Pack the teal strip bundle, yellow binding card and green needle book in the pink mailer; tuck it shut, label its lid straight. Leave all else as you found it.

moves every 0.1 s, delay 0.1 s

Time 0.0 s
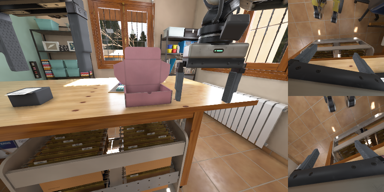C521 R537528310500600500400500509110e588486261 L461507293500600500400500509110e407482257 E505520

hold
R500499500 L500499500
R500495500e500495500 L500495500e500495500
R500490500e500490500 L500490500e500490500
R500486500e500485500 L500486500e499485500
R500482500e500481500 L500482500e500482500
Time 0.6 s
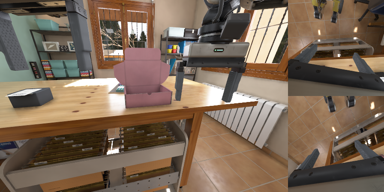C521 R537527310500600500400500509110e588486261 L461507293500600500400500509110e407482257 E505520

R500478500e499479500 L500478500e501479500
R500474500e499478500 L500474500e502478500
R500474500e499478500 L500475500e502478500
R500478500e500479500 L500478500e500479500
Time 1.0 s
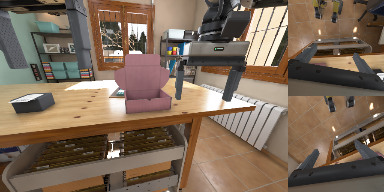C521 R537526310500600500400500509110e588486261 L461505293500600500400500509110e407482257 E505520

R500480500e500479500 L500480500e500480500
R500480500e500480500 L500479500e500480500
R500480500e500480500 L500480500e500480500
R500480500e500480500 L500480500e500480500
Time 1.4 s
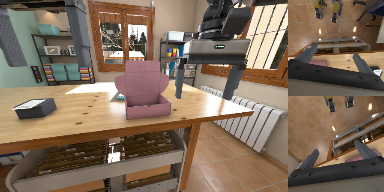C521 R537526310500600500400500509110e588486261 L461505293500600500400500509110e407482257 E505520

R500480500e500480500 L500481500e500480500
R500481500e500480500 L500481500e499480500
R500480500e500479500 L500479500e500479500
R500480500e500479500 L500479500e500479500
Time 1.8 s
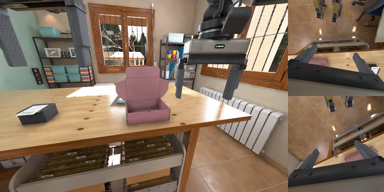C521 R537526310500600500400500509110e588486261 L461505293500600500400500509110e407482257 E505520

R500479500e500479500 L500479500e500479500
R500480500e500480500 L500481500e499480500
R500479500e500480500 L500480500e500480500
R500480500e500480500 L500481500e500480500
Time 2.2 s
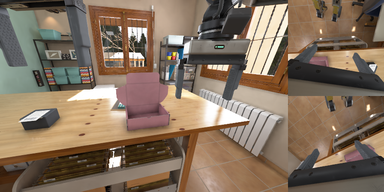C521 R537526310500600500400500509110e588486261 L461505293500600500400500509110e407482257 E505520

R500480500e500480500 L500480500e500480500
R500481500e500480500 L500480500e500480500
R500480500e500480500 L500479500e500480500
R500480500e500480500 L500480500e500480500
